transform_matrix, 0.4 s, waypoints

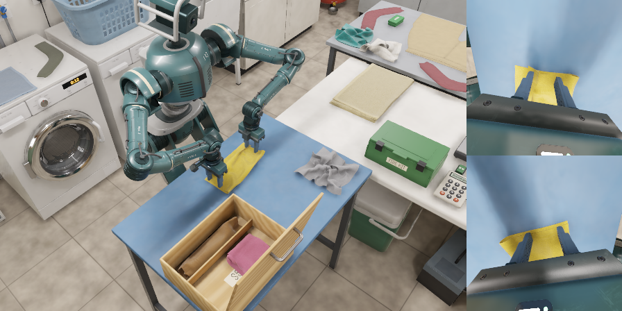R 329 -141 816, 0 1 -100, -100 1 0, 50. L 317 103 817, 0 -1 -100, 100 1 0, 42. Base. Camera 1154 -869 2084, -49 50 -72, 74 67 -4
right matrix: -0.009 -1.000 0.001 0.329 -1.000 0.009 0.006 -0.141 -0.006 -0.001 -1.000 0.816; gripper: 0.050
left matrix: -0.008 1.000 0.002 0.317 1.000 0.008 -0.010 0.103 -0.010 0.002 -1.000 0.817; gripper: 0.042
base: 0.000 0.000 0.000

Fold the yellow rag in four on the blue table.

right matrix: -0.004 -1.000 -0.002 0.329 -1.000 0.004 0.008 -0.141 -0.008 0.002 -1.000 0.837
left matrix: -0.008 1.000 0.003 0.316 1.000 0.008 -0.011 0.103 -0.011 0.003 -1.000 0.836
